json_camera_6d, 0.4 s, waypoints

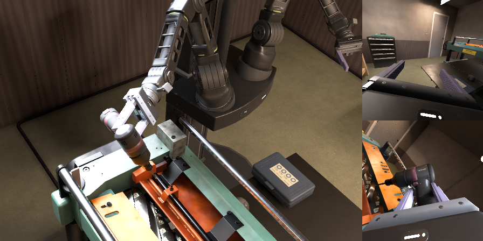R -159 41 1343, -37 67 -65, -43 -74 -52, 54. L 720 -222 1957, 16 78 -60, -99 16 -5, 110. Camera 1269, 7 -72 -69
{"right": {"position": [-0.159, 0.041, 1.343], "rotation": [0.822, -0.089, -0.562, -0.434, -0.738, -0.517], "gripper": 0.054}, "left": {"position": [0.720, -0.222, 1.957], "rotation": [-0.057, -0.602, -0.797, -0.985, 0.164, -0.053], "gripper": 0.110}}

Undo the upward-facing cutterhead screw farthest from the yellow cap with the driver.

{"right": {"position": [-0.155, 0.045, 1.340], "rotation": [0.945, -0.054, -0.322, -0.250, -0.753, -0.609], "gripper": 0.045}, "left": {"position": [0.720, -0.222, 1.958], "rotation": [-0.057, -0.602, -0.796, -0.985, 0.164, -0.054], "gripper": 0.110}}
